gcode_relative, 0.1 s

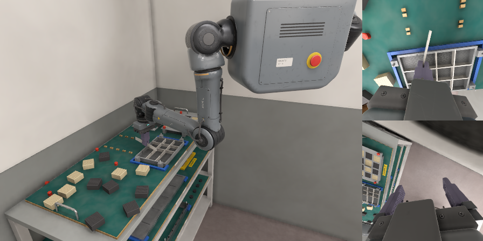R 560 -173 399, 0 0 -100, 0 -100 0, 94. L 316 459 76, 4 3 -100, 61 -79 0, 2. Base. Camera -725 455 656, 90 -15 -41, -18 -98 -3

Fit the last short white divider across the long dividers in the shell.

T2 G91 G1 X-8.8 Y-9.6 Z0.2 A-0.3 B0.2 C4.1 S0.2
